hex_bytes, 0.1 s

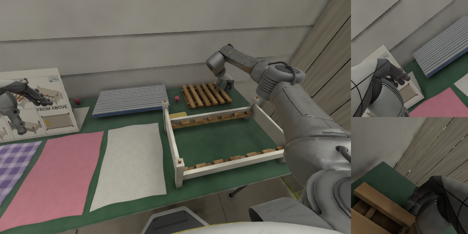R 314 480 709, 0 100 0, 98 0 20, 33, tips 15 26 134, 25 75 135, 6 75 135, -11 76 131. L -435 275 274, 0 100 0, 21 0 -98, 104, tips 9 10 133, 25 -112 135, 6 -113 135, -11 -113 131. Base. Head -12 46. Camera 507, 0 72 69, 100 0 0

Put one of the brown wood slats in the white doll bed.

800800800800800800B2380A8157FF8007F07FA8007ED7F78007E47FF800800800800800800000800800800800800800800800800800800800800800800800800
